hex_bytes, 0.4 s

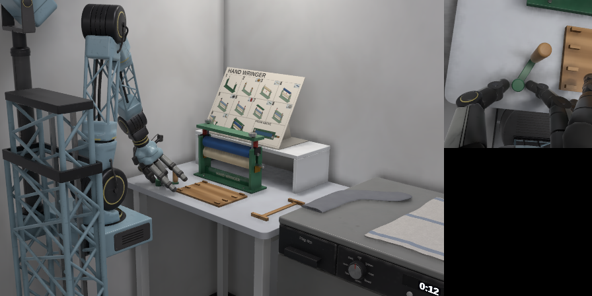R -248 729 2199, 28 91 29, 76 -2 -65, 32, tips 0 -30 175, 30 125 157, 0 26 178, -30 120 161. Camera 754, 0 26 96, 100 0 0

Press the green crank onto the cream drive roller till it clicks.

7FF7FD802800800800DE88008418058008008008007AA800800800800
